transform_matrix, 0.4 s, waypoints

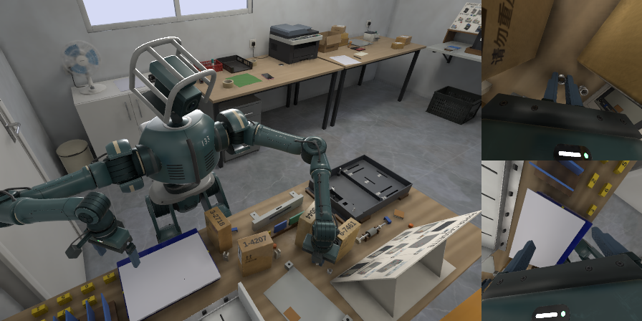R 296 -312 987, 0 0 -100, -76 -65 0, 110. L 529 280 797, -7 14 -99, 87 50 1, 15. Base. Camera 865 -221 1673, -69 39 -61, 51 86 -2
right matrix: 0.652 -0.758 -0.004 0.296 -0.758 -0.652 0.000 -0.312 -0.003 0.003 -1.000 0.987; gripper: 0.110
left matrix: -0.496 0.866 -0.065 0.529 0.855 0.500 0.139 0.280 0.153 0.013 -0.988 0.797; gripper: 0.015
base: 0.000 0.000 0.000

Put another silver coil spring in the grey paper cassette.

left matrix: -0.496 0.866 -0.065 0.529 0.855 0.500 0.138 0.279 0.152 0.013 -0.988 0.859; gripper: 0.013
